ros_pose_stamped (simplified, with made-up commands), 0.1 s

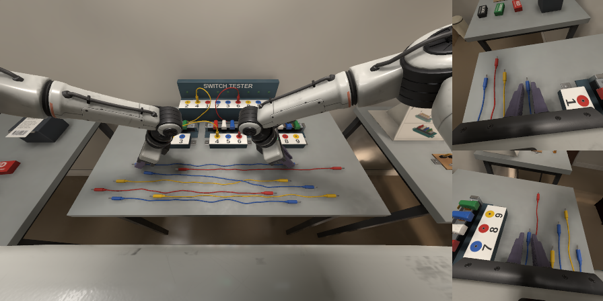R 433 -230 22, 0 -65 -76, -100 -1 0, 20. L 428 311 23, 0 64 -77, 100 0 0, 20. Base. Head 0 54. Camera 143 0 492, 58 0 -81, 0 -100 0
right_pose: {position: {x: 0.4330, y: -0.2296, z: 0.0221}, orientation: {x: 0.665, y: -0.662, z: 0.245, w: 0.243}}
right_gripper: {position: 0.0197}
left_pose: {position: {x: 0.4278, y: 0.3113, z: 0.0225}, orientation: {x: -0.663, y: -0.666, z: -0.242, w: 0.242}}
left_gripper: {position: 0.0198}
base: {forward: 0.0000, left: 0.0000, turn_left: 0.000}
head: {pan: 0.001, tilt: 0.949}

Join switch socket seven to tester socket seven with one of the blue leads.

right_pose: {position: {x: 0.4330, y: -0.2336, z: 0.0161}, orientation: {x: 0.665, y: -0.663, z: 0.245, w: 0.242}}
right_gripper: {position: 0.0000}
left_pose: {position: {x: 0.4278, y: 0.3153, z: 0.0165}, orientation: {x: -0.663, y: -0.666, z: -0.242, w: 0.241}}
left_gripper: {position: 0.0000}
base: {forward: -0.0001, left: 0.0000, turn_left: 0.000}
head: {pan: -0.001, tilt: 0.947}
